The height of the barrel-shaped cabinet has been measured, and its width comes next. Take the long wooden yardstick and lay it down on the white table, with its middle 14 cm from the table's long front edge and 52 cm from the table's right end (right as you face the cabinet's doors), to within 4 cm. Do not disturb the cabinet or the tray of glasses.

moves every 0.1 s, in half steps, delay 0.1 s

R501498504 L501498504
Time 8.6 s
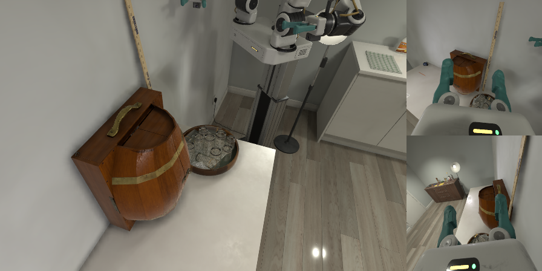C546 R491570502482510402402500518072e552526598 L567566435401507488490519598072e606526511

L497500505504500499500
L489504508510500501500
L475512509520502499500
L459520512534502499500
L442528516548502497500
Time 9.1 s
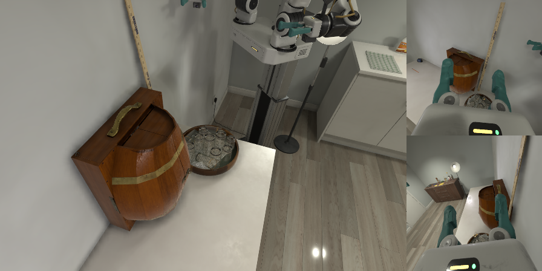C546 R491570502482511402402500518072e552526598 L562568436401509491491504599072e606526510

L428536518558502496500
L418540521564500495500
L416542520566500495500
L414542520566498493500
L416542520566498493500
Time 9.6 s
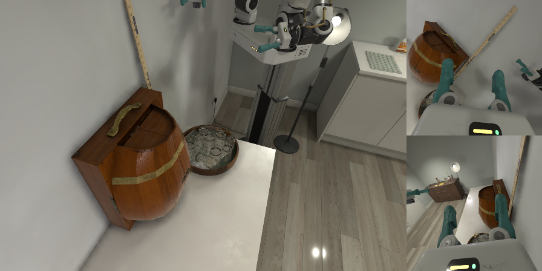C546 R491570502482511402402500518072e552526598 L543578439401515498491455589072e604527507

L416542520565496491500
L416542520565496489500
L416542520565494489500
L416542520565494489500
L418542519565494487500e482524454
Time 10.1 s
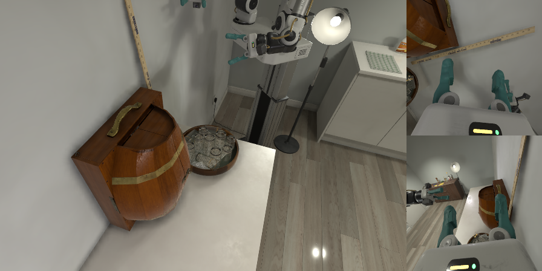C546 R491570502482511402402500518072e552526598 L520590443403522506484414548072e600531497

L418540519565492485500e478528455
L418540519564490483500e472530455
L420540519562490483500
L422538519562488483500
L422538519564488481500
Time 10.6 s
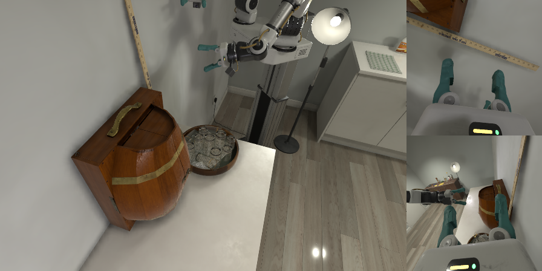C546 R491570502482511402402500518072e552526598 L498601447405528514470405492072e594538485

L424538519564488479500
L428536518563486477500
L432534517563484477500
L434534519563484477500
L438532519563482475500
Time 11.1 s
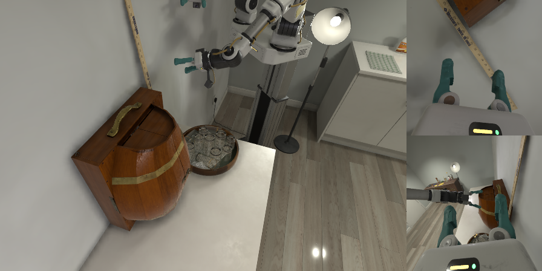C546 R491570502482511402402500518072e552526598 L478612452409535523459433438072e580548478

L442530518561482473500
L448526517559482474500
L456522516555482474500
L466516515545484478500
L475512511536488483500
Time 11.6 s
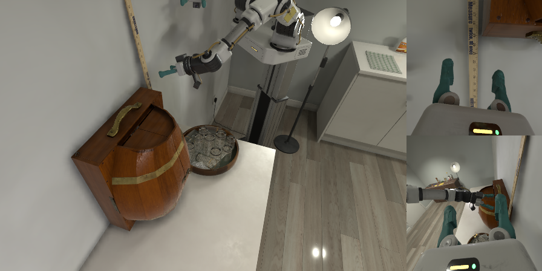C546 R491570502482511402402500518072e553526598 L464619455414542530461485409072e566558479

L485506508527490488500
L493502507517494492500
L497500505
L499500504502498498500
hold
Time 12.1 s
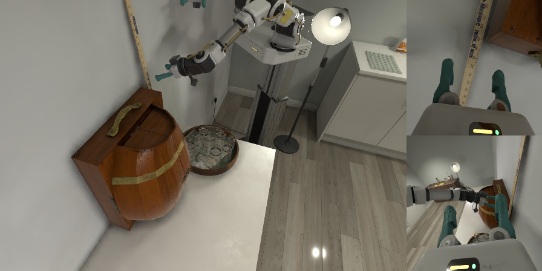C546 R491570502482511402402500518072e553526598 L460621457416544532466505406072e561562480

L503496504500500500500
hold
hold
L499500504
L491504507
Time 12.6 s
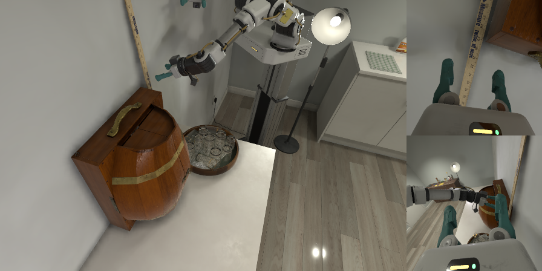C546 R491570502482511402402500518072e553526598 L460621457416544532466505406072e561562480

L479512511
L470520516500500498500
L462522519
L461522522500500498500
L463520521500500498500
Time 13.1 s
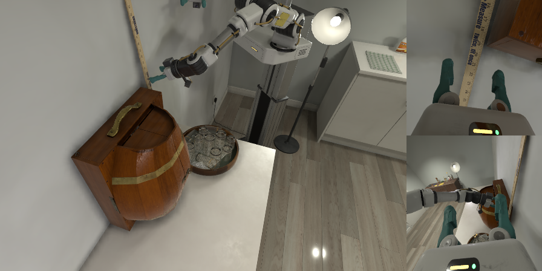C546 R491570502482511402402500518072e553526598 L453626460417544533466505406072e557567481

L466518519
L472516514
L477514511
L481510511
L485506510
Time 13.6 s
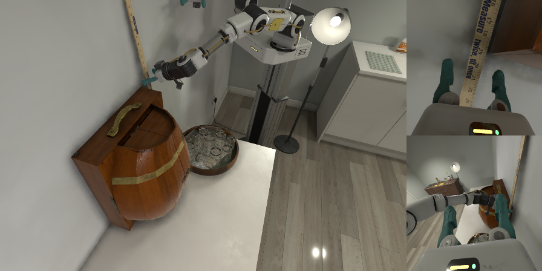C546 R491570502482511402402500518072e553526598 L444631463417545533466506406072e550578484

L491504509
L495502507
L499500504
hold
L503498504
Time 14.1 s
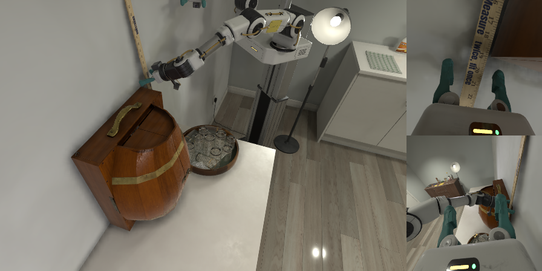C546 R491570502482511402402500518072e553526598 L442632464417545533466505406072e548580485

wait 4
L505496503
L505496505
hold
L505496503
hold
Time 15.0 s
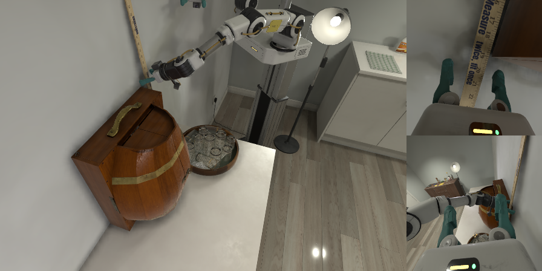C546 R491570502482511402402500518072e553526598 L442632464417545533466505406072e548579485

hold
L504498501500500500460
L506498499500500500460
L506498499500500500460
hold
L502498502500500500460
